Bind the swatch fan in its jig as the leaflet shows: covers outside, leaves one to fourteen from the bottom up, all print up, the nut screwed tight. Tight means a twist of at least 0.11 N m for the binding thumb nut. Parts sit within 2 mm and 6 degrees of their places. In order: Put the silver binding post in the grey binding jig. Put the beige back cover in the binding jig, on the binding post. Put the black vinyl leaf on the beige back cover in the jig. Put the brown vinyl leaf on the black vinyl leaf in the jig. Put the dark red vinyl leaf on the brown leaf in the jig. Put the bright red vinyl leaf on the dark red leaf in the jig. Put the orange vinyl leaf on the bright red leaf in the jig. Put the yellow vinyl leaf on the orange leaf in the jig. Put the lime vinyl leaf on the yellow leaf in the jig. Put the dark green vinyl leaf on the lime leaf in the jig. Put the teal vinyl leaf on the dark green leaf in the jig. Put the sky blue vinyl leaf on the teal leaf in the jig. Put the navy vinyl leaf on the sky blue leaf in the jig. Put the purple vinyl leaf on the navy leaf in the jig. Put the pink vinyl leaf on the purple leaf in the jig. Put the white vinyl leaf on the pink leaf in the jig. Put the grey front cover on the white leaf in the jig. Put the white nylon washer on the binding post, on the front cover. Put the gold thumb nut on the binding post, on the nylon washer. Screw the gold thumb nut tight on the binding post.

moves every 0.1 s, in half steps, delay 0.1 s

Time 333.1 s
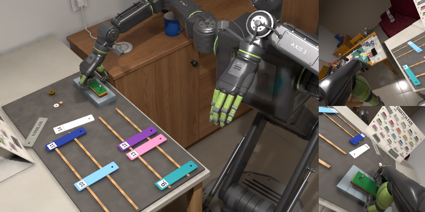C541 R420767593501600502418502442030t516516607i516578608m506544574r490540566l479539559e498706651 L531692465500600500567499574096t515512623i521394624m504394625r487393622l472396602e607664438

R501482498
R510472489498494500500
R518464475498488500500
R537474449498480500500
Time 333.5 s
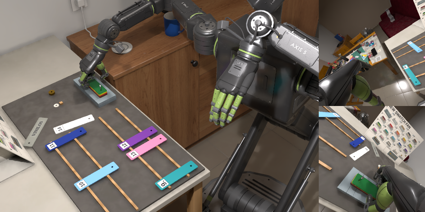C541 R421763591500600500420500440030t516516607i516578608m506544574r490540566l479539559e499708652 L531692466500600500567499574096t515512623i521394624m504394625r487393622l472396602e607666439

R550484428498472500500
R560492417500468500500e484506494
R562496412500466500500
R564498410500464498500
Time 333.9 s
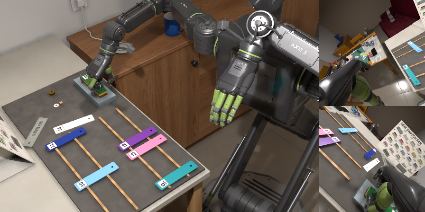C541 R434760573499600500437499422030t516516607i516578608m506544574r490540566l479539559e496708651 L532692465500600500567499574096t515512623i521394624m504394625r487393622l472396602e607665439

R564498412500464498500
R564498412500464500500
R564498412500464500500
R564498410500464498500e441510463
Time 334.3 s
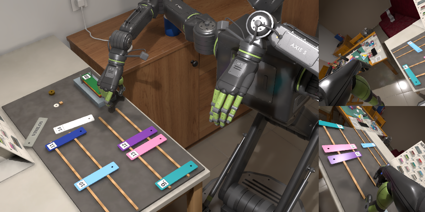C541 R448760554499600500461500408030t516516607i516578608m506544574r490540566l479539559e486708645 L531692465500600500567499574096t515512623i521394624m504394625r487393622l472396602e607665439

R564498410498464499500e437514454
R564498412498464500500
R564498412500464500500
R564500412500464500500
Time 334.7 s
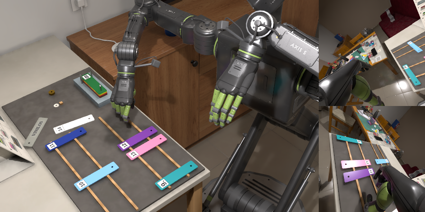C541 R461760535500600500487500401030t516516607i516578608m506544574r490540566l479539559e471710633 L531692465500600500567499574096t515512623i521394624m504394625r487393622l472396602e607665439

R566500411498464500500
R566502411498466499500
R564506412500466498500
R562510412500464500500e449504389
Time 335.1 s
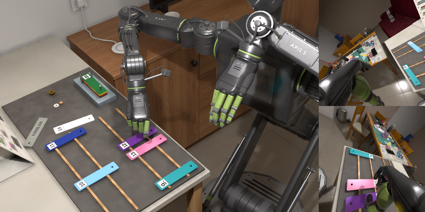C541 R475761515500600500514500401030t516516607i516578608m506544574r490540566l479539559e457712613 L531692465501600500567499574096t515512623i521394624m504394625r487393622l472396602e607665439

R565512414498464500500e460506390
R565512414498466500500e470514388
R565514415500466500500e479514384
R564514418500466500500e489510383
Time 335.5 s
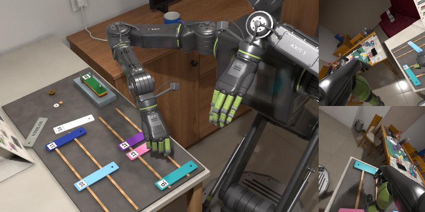C541 R488765496500600501540500408030t516516607i516578608m506544574r490540566l479539559e450714587 L531692465501600500567499574096t515512623i521394624m504394625r487393622l472396602e607665439

R559512423498468500500
R544506444498476500500
R529502466498486500500
R515500486498494499500
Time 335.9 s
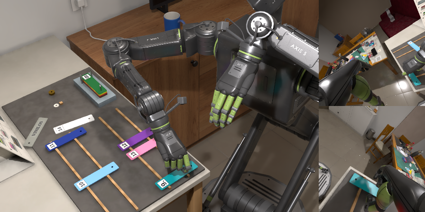C541 R498767483500600500556500417030t516516607i516578608m506544574r490540566l479539559e450716569 L531693465500600501567499574096t515512623i521394624m504394625r487393622l472396602e607665439

hold
hold
hold
R500498500
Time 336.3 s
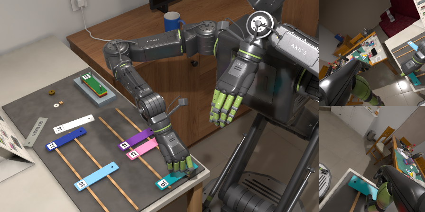C541 R499767482501600500557499418030t516516607i516578608m506544574r490540566l479539559e450717569 L531692465500600500567499574096t515512623i521394624m504394625r487393622l472396602e607665439

hold
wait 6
R501500504
hold
hold
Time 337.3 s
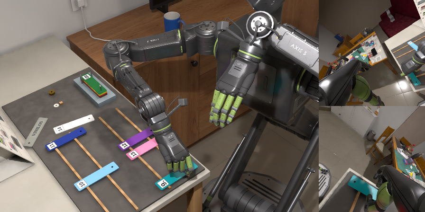C541 R498767483501600500557499418030t516516607i516578608m506544574r490540566l479539559e450717569 L531692465500600501567499574096t515512623i521394624m504394625r487393622l472396602e607665439

hold
R500506502500498502500t500502500i500499500
R501514504500496502500t500504499i500496499m500500498r500501498l500501498
R503522505500496500500t500501500i500499500m500499500r500501500l501500500
R503528505500496500500t501504499i501496499m500500499r500500499l500500499
